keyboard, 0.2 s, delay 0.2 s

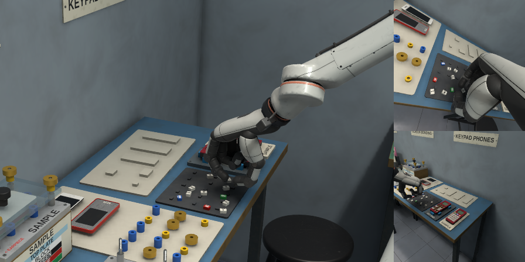R 107 660 1297, -1 100 1, -79 -1 61, 3, tips 25 50 155, 25 84 157, 9 62 105, -14 58 94, -31 56 85. Base. Camera 705, 2 38 92, 100 -5 0

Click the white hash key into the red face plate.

> a1 f8 s6 x1
